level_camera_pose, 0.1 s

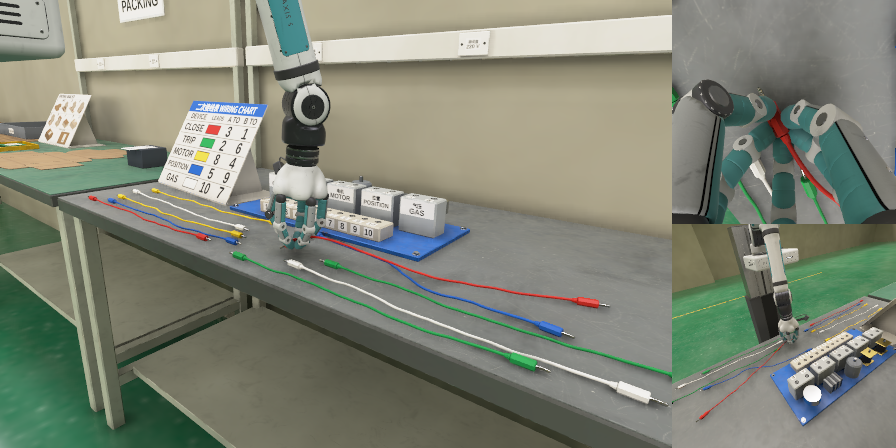R -71 272 789, -8 100 3, 91 8 -39, 15, tips 0 -24 144, 10 -5 147, 7 8 145, -7 9 145, -12 -5 147. Camera 302, 0 29 96, 100 -2 0
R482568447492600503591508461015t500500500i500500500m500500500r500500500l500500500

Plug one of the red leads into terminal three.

R482562447492600503592508461015t500519490i465512470m481475474r519474474l535512471
